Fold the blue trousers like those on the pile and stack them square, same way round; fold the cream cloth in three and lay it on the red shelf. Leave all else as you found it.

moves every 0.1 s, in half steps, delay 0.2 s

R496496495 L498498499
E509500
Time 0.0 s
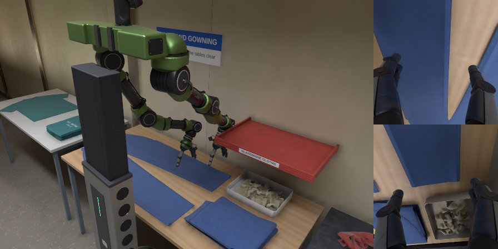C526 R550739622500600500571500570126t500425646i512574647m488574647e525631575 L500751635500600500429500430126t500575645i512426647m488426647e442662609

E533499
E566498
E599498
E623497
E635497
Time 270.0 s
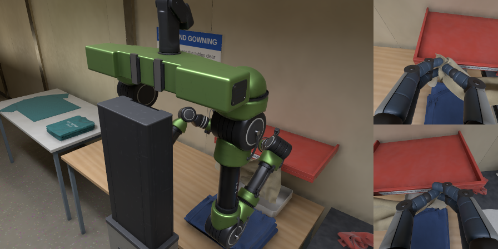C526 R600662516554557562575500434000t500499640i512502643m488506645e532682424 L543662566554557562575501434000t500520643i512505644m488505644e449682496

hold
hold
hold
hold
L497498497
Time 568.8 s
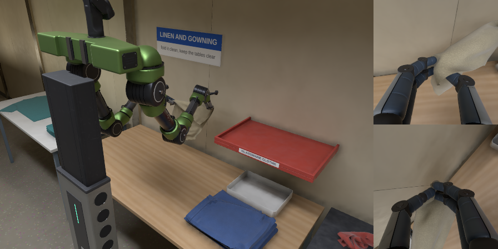C526 R539671672538582544508545411000t500491642i512504644m488502644e485662558 L477671690561553559562514423000t500508646i512493647m488496647e393677604

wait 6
R497502497499498498500 L500492497
R496508495500496497500 L505484496
R492514491500496494500 L510474497503502500500
R491518489502494493500 L513468497504502502500
R487520488501494492500 L516460494504504502500
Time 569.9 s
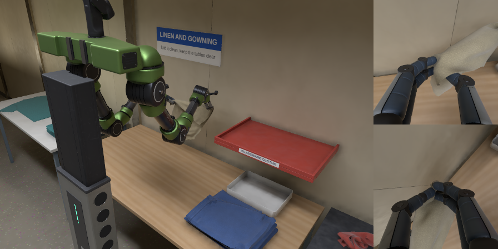C526 R539672672538581544510544411000t500491642i512504644m488502644e484663557 L478669690561553559562515423000t500508646i512493647m488496647e393677605

R484522487501492492500 L519456494504504502500
R481524487501492492500 L520452493504502502500
R480524488502492490500 L522452495506502500500
R480524488502492490500 L520450493506502500500
R480524488502490490500 L522454492505504503500
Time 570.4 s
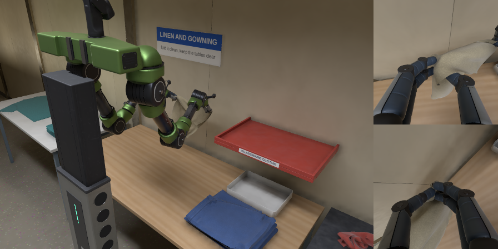C526 R536677670541578547517544412000t500491642i512504644m488502644e482667553 L482661690561552559560518422000t500508646i512493647m488496647e397675609

R480520488501490489500 L522452492505504503500
R478520490499490490500 L522452492
R478518490501492489500 L523452491506502500500
R477520491502492490500 L523454491506502500500
R474518491502492490500 L523454491506502500500
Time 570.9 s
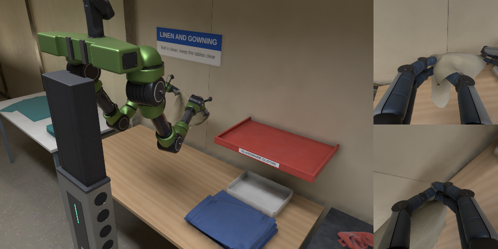C526 R532682668543575550526543413000t500491642i512504644m488502644e479670548 L487651689562551560558522422000t500508646i512493647m488496647e402672613

R472518492502492490500 L523454491504504502500
R471516493501494489500 L523454491504504502500
R469516495501494489500 L523452491506502500500
R466516497501494489500 L525454489506502500500
R466516500501492489500 L525454486506502500500
